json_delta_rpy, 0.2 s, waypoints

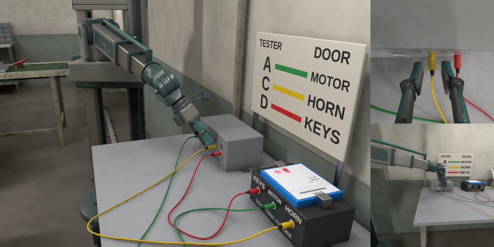R 580 494 76, 13 58 -80, 87 32 37, 28. Base. Camera 1537 462 487, -94 -4 -35, -4 100 0

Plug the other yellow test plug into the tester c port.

{"arm": {"position": {"x": -11.6, "y": -26.4, "z": 43.9}, "rotation": {"roll": 0.0, "pitch": 0.0, "yaw": 0.1}, "grip": 0.71}}
